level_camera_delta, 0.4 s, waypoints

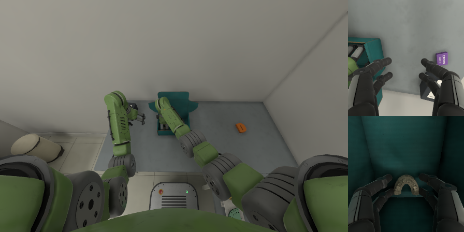R -67 780 452, 0 100 0, 1 0 -100, 57, tips 18 -37 147, 18 36 147, -18 35 147, -18 -35 147. L -247 662 414, 13 98 14, -99 14 0, 62, tips 18 40 147, 18 -39 146, -18 -39 146, -18 39 146. Base. Head 0 55. Camera 799, 0 82 57, 100 0 0

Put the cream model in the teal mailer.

R500502500500500500528t500490500i500518499m500483496r500516495 L500500500500500500518t500508500i500491500m500490500r500510500 B501500500
